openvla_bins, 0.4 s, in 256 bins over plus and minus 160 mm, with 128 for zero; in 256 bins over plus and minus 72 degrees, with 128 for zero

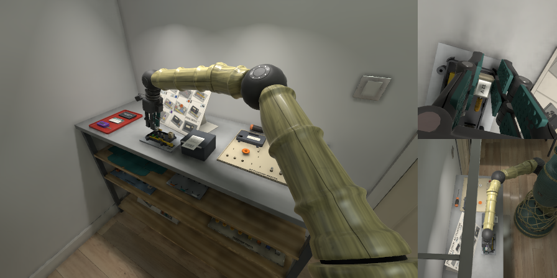R -283 -77 877, -21 74 64, 49 -49 72, 22. Base. Camera 490, 0 -83 -55

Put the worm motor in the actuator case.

128 129 129 128 128 128 1 128 128 128
